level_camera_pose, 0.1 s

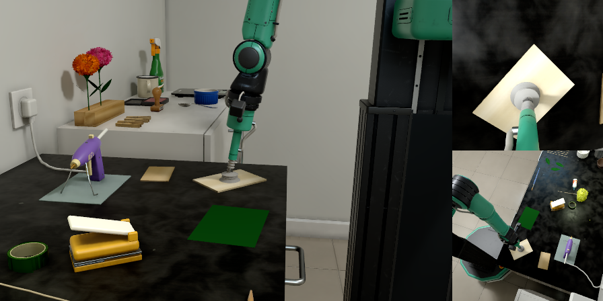R 7 322 931, -17 99 3, -98 -17 8, 40. Camera 313, 0 25 97, 100 -1 0
R502580483483599503402483508040

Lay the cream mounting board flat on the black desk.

R501576482481598504402481508040
